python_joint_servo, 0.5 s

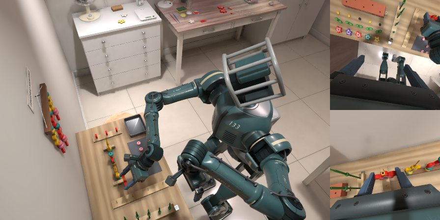R joints 84 11 -85 83 40 -80 -104, 617 11 164, 71 0 -71, -2 -100 -1, 55. L joints 130 43 -98 94 121 -107 54, 416 206 369, 0 0 -100, 0 -100 0, 110. Torso joints 352. Base. Camera 633 484 1165, -27 -59 -76, -91 40 0
right.servo_j([1.464, 0.185, -1.479, 1.445, 0.705, -1.392, -1.821])
right.gripper.move(0.055)
left.servo_j([2.265, 0.751, -1.703, 1.648, 2.113, -1.872, 0.947])
left.gripper.move(0.110)
torso.move(0.352)
base.move(0.000, 0.000, 0.000)

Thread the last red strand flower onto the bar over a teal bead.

right.servo_j([1.539, 0.466, -1.387, 1.709, 0.830, -1.473, -1.908])
right.gripper.move(0.045)
left.servo_j([2.265, 0.752, -1.703, 1.649, 2.112, -1.871, 0.948])
